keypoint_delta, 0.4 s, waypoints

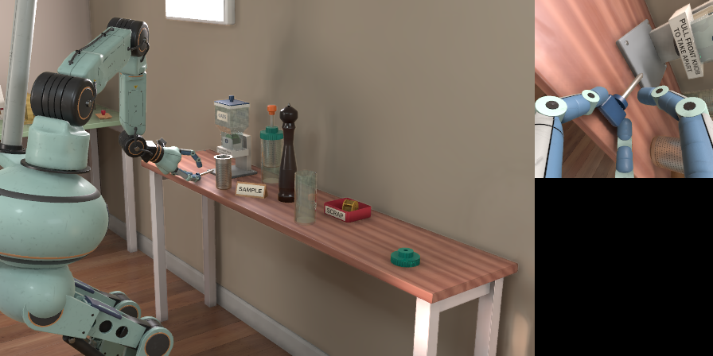R -241 622 2279, 71 51 50, 71 -44 -56, 38, tips 0 -28 147, 22 13 147, -23 15 147. Base. Camera 649, 0 27 96, 100 0 0

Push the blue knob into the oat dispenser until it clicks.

R500500500515490488484510512t500512497i493496499m511490498 B500500500
